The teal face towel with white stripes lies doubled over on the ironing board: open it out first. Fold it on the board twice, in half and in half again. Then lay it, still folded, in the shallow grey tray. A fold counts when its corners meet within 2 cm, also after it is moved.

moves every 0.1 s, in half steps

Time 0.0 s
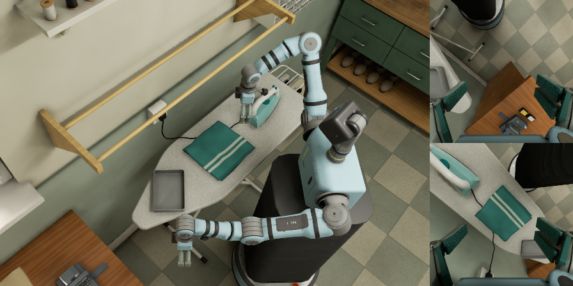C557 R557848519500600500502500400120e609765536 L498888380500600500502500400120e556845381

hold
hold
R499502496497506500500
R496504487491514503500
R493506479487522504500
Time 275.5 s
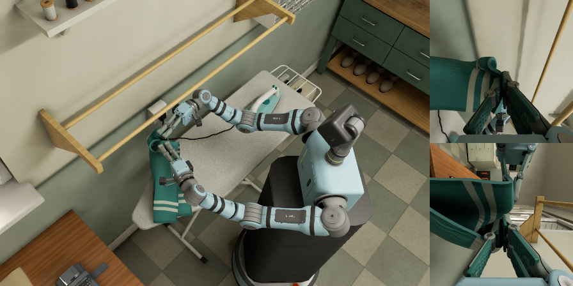C557 R475831473437507423496400494004e562859511 L477827455451507587496400506003e558850397

R501460458497502503500 L501460458
R503458456497502503500 L500460456504498502500
R502458456494502503500 L501460458504498502500
R501460460494502503500 L500462459
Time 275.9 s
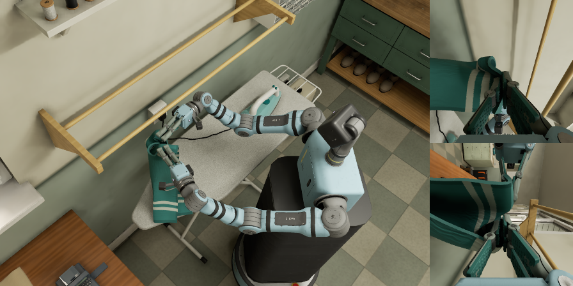C557 R475823465435505424497400496004e559857504 L477819446450506586497400504003e557848392

R500462462496502504500 L500462462501496501500
R501462460497502503500 L501462460501496501500
R501464458497502503500 L501464458503496503500
R500466456497502503500 L500466456
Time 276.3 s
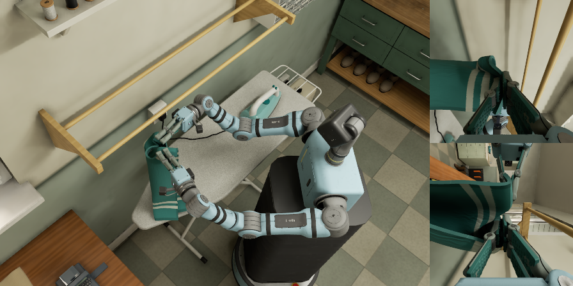C557 R475815457434501425499400499004e557855497 L477811438447504585498400503003e555845387

R500468453494502503500 L497470453504498502500
R498470452494500503500 L497474450504496502500
R497474450496500504500 L497476450
R497480450496500504500 L497480450503496503500
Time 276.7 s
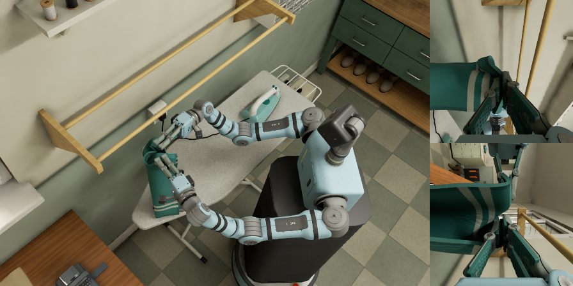C557 R474808446434497425502400503004e555852489 L477805426446502584499400501003e555842380

R497482450496500504500 L496482449503496503500
R497482448496500504500 L496482446503496503500
R496484446496500504500 L494484448504496502500
R493486449496500504500 L491488447504496502500
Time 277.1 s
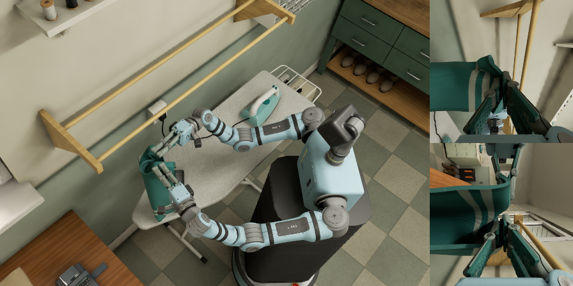C557 R473805436434493425504400505004e555850481 L476802417444500583500400500003e555840373

R487490452496500504500 L487492449503496503500
R483494453497498503500 L483496453
R476498457499496501500 L476500454501496501500
R471500461500494500500 L473504457
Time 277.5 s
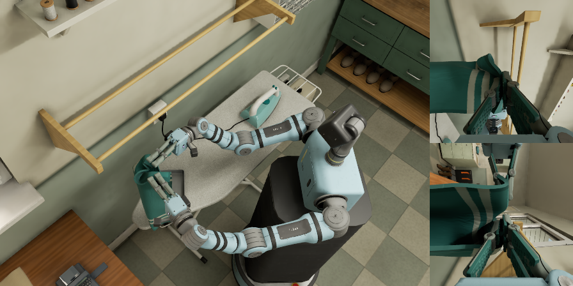C557 R470803426435490425506400508004e554845475 L473800406443498582501400498003e555835367

R479502478 L481502474
R492502494500500500500
hold
L503498503500498500500
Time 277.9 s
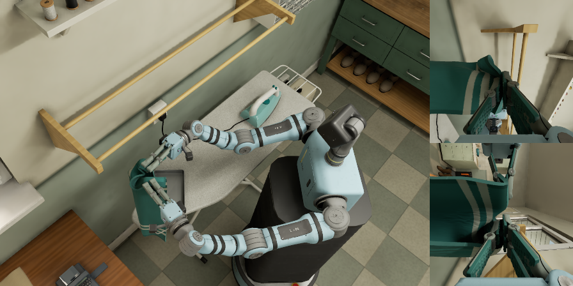C557 R466804421436490423506400508004e553841474 L469801402441497581501400498003e555832366

hold
hold
hold
hold
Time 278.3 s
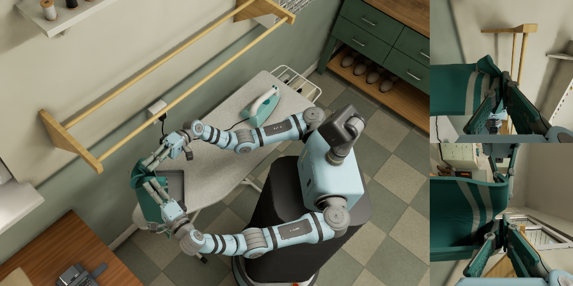C557 R466803422436490424506400508004e553841474 L470801402441498580501400498003e555832366

hold
L501500501
hold
L500500500
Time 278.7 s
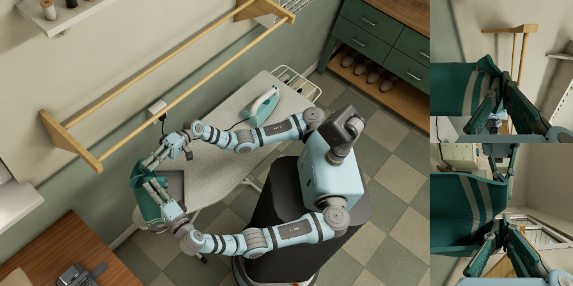C557 R466804422436490424506400508004e553841474 L470801402441498580501400498003e555832366

hold
hold
hold
hold
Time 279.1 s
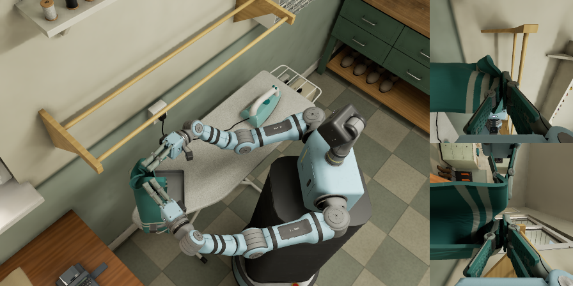C557 R466804422436490424506400508004e553841474 L469801402441498580501400498003e555832366

hold
hold
hold
hold
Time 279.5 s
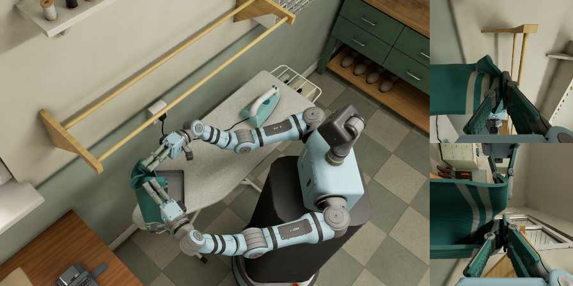C557 R466804422436490424506400508004e553841474 L469801402441498580501400498003e555832366

hold
hold
hold
hold
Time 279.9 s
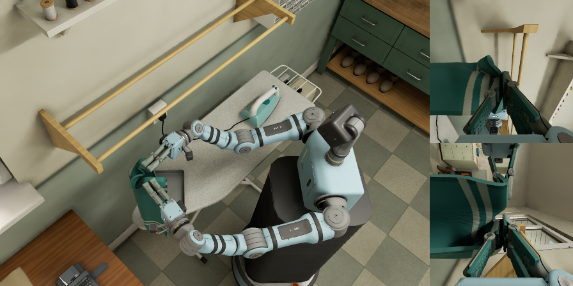C557 R466804422436490424506400508004e553841474 L469801402441498580501400498003e555832366

hold
hold
hold
hold
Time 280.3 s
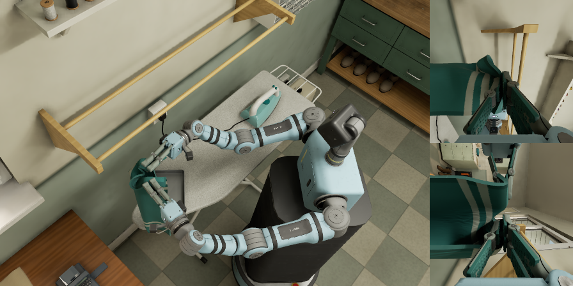C557 R466804422436490424506400508004e553841474 L469801402441498580501400498003e555832366

hold
hold
hold
hold
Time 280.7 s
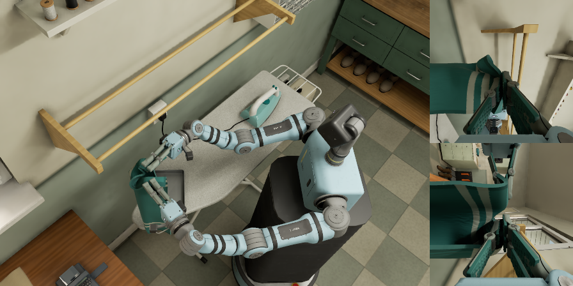C557 R466804422436490424506400508004e553841474 L469801402441498580501400498003e555832366

hold
hold
hold
hold
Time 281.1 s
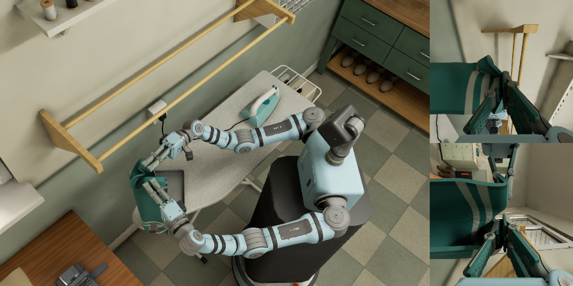C557 R466804422436490424506400508004e553841474 L469801402441498580501400498003e555832366

hold
hold
hold
hold
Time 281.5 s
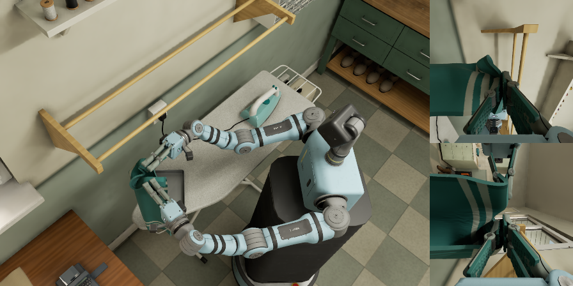C557 R466804422436490424506400508004e553841474 L469801402441498580501400498003e555832366

hold
hold
hold
hold
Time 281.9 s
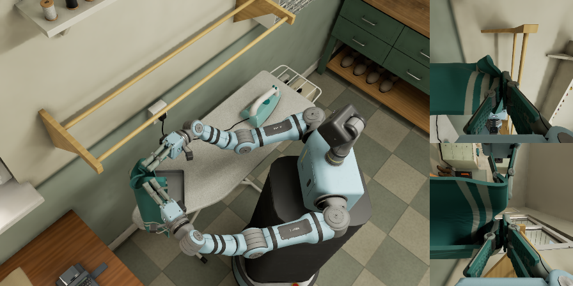C557 R466804422436490424506400508004e553841474 L469801402441498580501400498003e555832366

hold
hold
hold
hold
